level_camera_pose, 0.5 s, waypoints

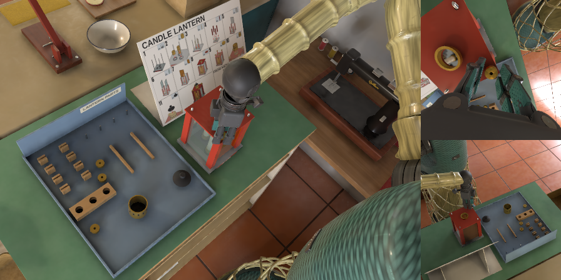R 175 839 537, 1 100 0, 2 0 -100, 33. Base. Camera 1056, 14 85 51, 99 -17 0
R544710384501600500502500400033 B500500500

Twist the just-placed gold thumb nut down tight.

R544710384501600500483500401018
